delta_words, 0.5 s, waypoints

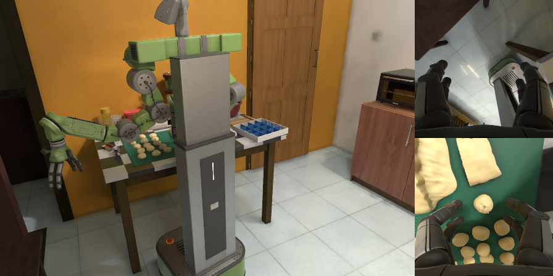R -219 699 1675, 0 100 0, 25 0 -97, 78, tips 18 -46 147, 18 48 147, -18 48 147, -18 -48 147. L -644 617 1091, 0 100 0, 21 0 98, 126, tips 18 74 147, 18 -74 147, -18 -74 147, -18 74 147. Base. Camera 754, -2 39 92, 100 4 0

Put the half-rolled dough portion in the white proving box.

R left 2 down 36 ccw 7 close 40t500521500i500477500m500478500r500523500 L left 1 away 1 B500500500
